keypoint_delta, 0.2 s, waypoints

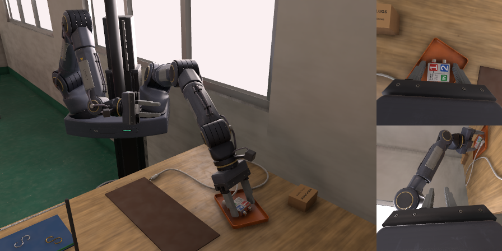R -117 420 1062, 95 -4 -30, -3 97 -22, 26. L 145 609 777, 34 89 -32, -69 0 -72, 69. Camera 632, -1 41 91, 100 2 0

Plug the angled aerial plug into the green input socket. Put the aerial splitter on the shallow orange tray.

R500500500 L499498501501499499501499499
